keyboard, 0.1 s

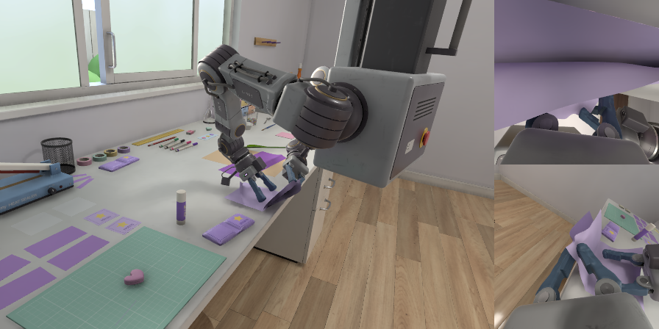R 172 369 849, -14 23 -96, -80 -60 -3, 1. L 92 403 841, 65 69 -30, 42 0 91, 72. Base. Camera 421, 3 36 93, 100 -9 0

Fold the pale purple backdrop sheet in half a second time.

R> a6 r6 w3 k2 e1 l4 x1 L> a1 f1
